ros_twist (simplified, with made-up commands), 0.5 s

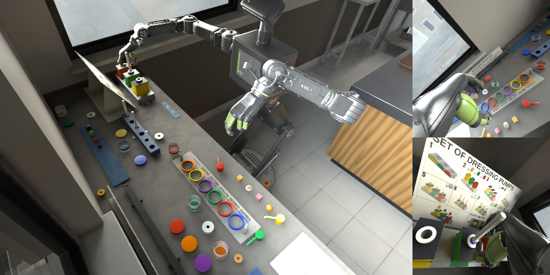R 519 -574 162, 5 4 -100, 96 -28 3, 14, tips 17 27 106, 17 67 108, 6 44 74, -10 40 66, -21 39 59. L 425 327 348, -1 0 -100, -100 0 1, 58, tips 15 -11 124, 24 -83 125, 7 -83 125, -10 -40 66, -22 -39 60. Base. Camera 872 785 962, -38 -57 -73, -83 55 1

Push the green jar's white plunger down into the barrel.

right_twist: {linear: {x: -0.007, y: -0.002, z: 0.133}, angular: {x: -0.05, y: 0.06, z: 0.00}}
right_gripper: {position: 0.014}
right_thumb: {thumb_x: 0.000, thumb_y: 0.000, thumb_z: 0.000}
right_index: {index_x: 0.000, index_y: 0.000, index_z: 0.000}
right_middle: {middle_x: 0.000, middle_y: 0.000, middle_z: 0.000}
right_ring: {ring_x: 0.000, ring_y: 0.000, ring_z: 0.000}
right_little: {little_x: 0.000, little_y: 0.000, little_z: 0.000}
left_twist: {linear: {x: 0.000, y: -0.001, z: 0.000}, angular: {x: 0.00, y: 0.00, z: 0.00}}
left_gripper: {position: 0.058}
left_thumb: {thumb_x: 0.000, thumb_y: 0.000, thumb_z: 0.000}
left_index: {index_x: 0.000, index_y: 0.000, index_z: 0.000}
left_middle: {middle_x: 0.000, middle_y: 0.000, middle_z: 0.000}
left_ring: {ring_x: 0.000, ring_y: 0.000, ring_z: 0.000}
left_little: {little_x: 0.000, little_y: 0.000, little_z: 0.000}
cmd_vel: {linear: {x: 0.000, y: 0.000}, angular: {z: 0.000}}
